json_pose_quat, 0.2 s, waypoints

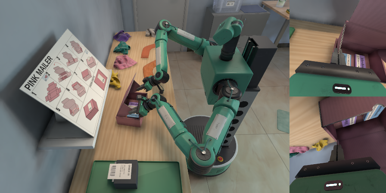R 597 46 938, 77 -15 -62, 22 97 4, 2. L 625 259 935, 82 -8 -57, -6 -100 5, 2. Base. Camera 448 939 1734, 9 -71 -70, -100 -7 -5
{"right": {"position": [0.597, 0.046, 0.938], "rotation": [0.435, 0.108, 0.893, -0.031], "gripper": 0.002}, "left": {"position": [0.625, 0.259, 0.935], "rotation": [0.037, 0.886, -0.014, 0.462], "gripper": 0.002}, "base": [0.000, 0.000, 0.000]}

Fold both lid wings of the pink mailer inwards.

{"right": {"position": [0.595, 0.046, 0.921], "rotation": [0.497, 0.105, 0.861, -0.034], "gripper": 0.000}, "left": {"position": [0.629, 0.262, 0.917], "rotation": [0.043, 0.847, -0.013, 0.530], "gripper": 0.000}}
